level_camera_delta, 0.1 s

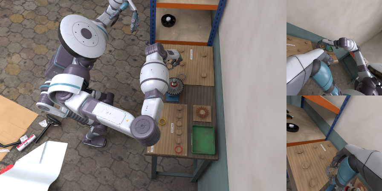R 132 1365 953, 0 100 2, 91 -1 42, 36, tips 21 30 153, 33 85 154, 9 89 155. L -149 1190 1128, -52 31 -80, -86 -20 48, 119, tips 21 14 152, 30 -130 154, 6 -130 154. Base. Camera 2341, -2 88 48, 100 2 0

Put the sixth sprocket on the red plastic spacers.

R506478472499518500485t501515497i499494499m500492497 L500500500500500500500t500500500i500500500m500500500 B500500500
